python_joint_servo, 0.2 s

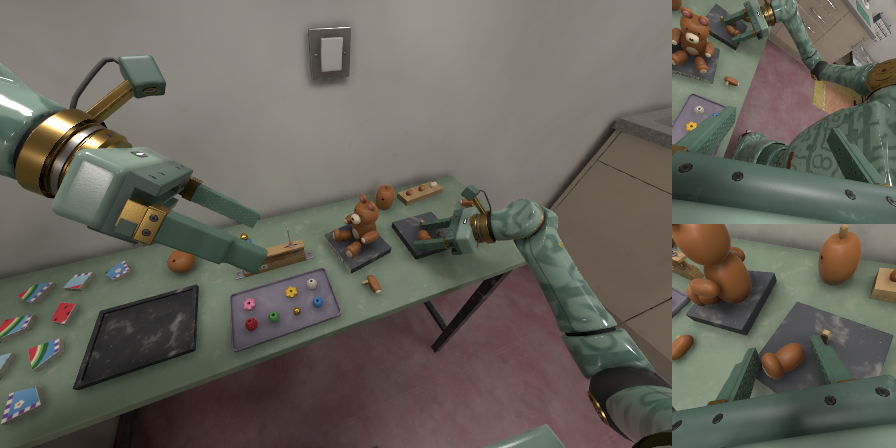R joints 16 36 11 102 -130 87 -73, 528 -333 42, 54 59 -60, 74 -68 0, 61. L joints 82 37 -45 124 -95 91 -12, 365 28 314, -18 -77 -61, -90 -13 42, 110. Torso joints 258. Base. Head -14 45. Camera 179 -19 495, 69 -17 -71, -24 -97 0
right.servo_j([0.271, 0.632, 0.184, 1.776, -2.264, 1.523, -1.275])
right.gripper.move(0.061)
left.servo_j([1.429, 0.650, -0.779, 2.162, -1.650, 1.585, -0.207])
left.gripper.move(0.110)
torso.move(0.258)
base.move(0.000, 0.000, 0.000)
head.move(-0.239, 0.784)

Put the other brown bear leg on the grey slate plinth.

right.servo_j([0.262, 0.670, 0.213, 1.817, -2.244, 1.553, -1.248])
